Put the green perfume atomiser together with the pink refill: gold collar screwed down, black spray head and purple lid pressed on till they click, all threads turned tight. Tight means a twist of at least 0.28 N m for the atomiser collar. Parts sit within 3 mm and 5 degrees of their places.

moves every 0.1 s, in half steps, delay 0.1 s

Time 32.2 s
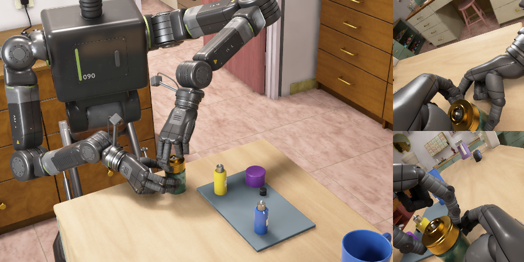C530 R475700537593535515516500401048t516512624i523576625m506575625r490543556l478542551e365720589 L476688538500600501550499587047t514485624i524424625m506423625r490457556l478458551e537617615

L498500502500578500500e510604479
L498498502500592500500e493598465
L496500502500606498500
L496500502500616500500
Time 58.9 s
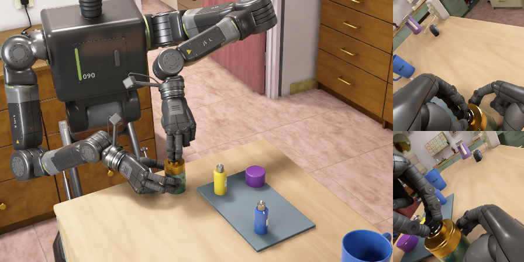C530 R475700537593535515516500401048t515512624i524575625m506575625r490543556l479542551e365719589 L476683538499600498477501597008t513467624i524444625m507443625r490457556l478458551e533618609

L500496502t506486496m499507497
L500494502t505487496
L500494502t503488496m500506497
Lm500505498
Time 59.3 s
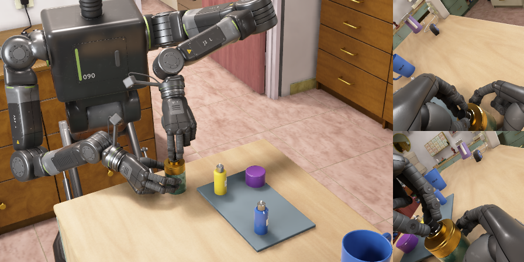C530 R475700537593535515516500401048t515511624i524575625m506574625r490543556l479542551e365720589 L477682538499600499477500597009t517467624i524443626m506444625r490457556l478458551e533617610

Lt500489497
Lm500504498
Li498507498
Lt500490497i498506498
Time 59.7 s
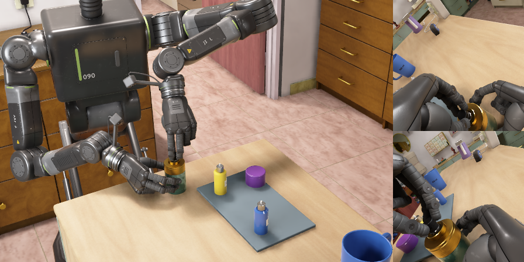C530 R475700537593535515516500401048t515511624i524575625m506574625r490543556l479542551e365720589 L477682538499600499477500597009t517467624i524443626m506444625r490457556l478458551e534617610

Lt500496499i499502499m500502499
L498500502500502500500t500501500i501500500m499500500
Lt500501500i500499500m500499500
L498498502t500502500i500498500m500498500
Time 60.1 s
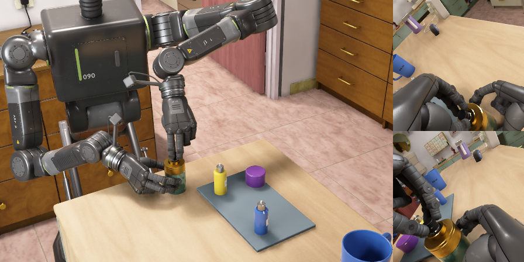C530 R475700537593535515516500401048t515511624i524575625m506574625r490543556l479542551e365720589 L477682538499600499478500597011t516469624i524442626m506443626r490457556l478458551e534617610

L502482502500508500500t500502500i500497500m500497500
L510462501500516500500t500504500i500495500m500495500
L540464502500522500500t500509500i500489500m500488500r500500503l500500503
L577480503500524498500t499514500i500485500m500484500r500502506l501502505
